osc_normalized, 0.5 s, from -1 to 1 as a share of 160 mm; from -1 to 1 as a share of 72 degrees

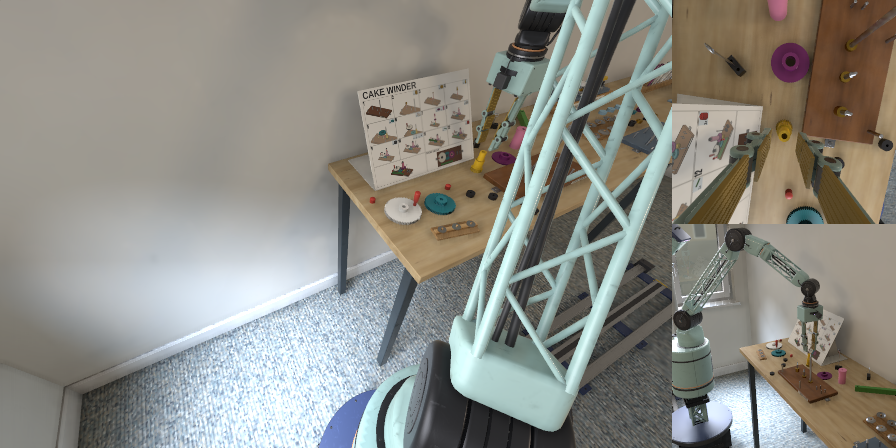R 563 -642 122, -1 0 -100, -100 2 1, 41. Base. Camera 51 174 608, 61 -31 -73, -46 -89 0

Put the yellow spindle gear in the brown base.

[-0.005, 0.002, -0.234, 0.000, 0.000, 0.000, 0.54, 0.000, 0.000, 0.000]
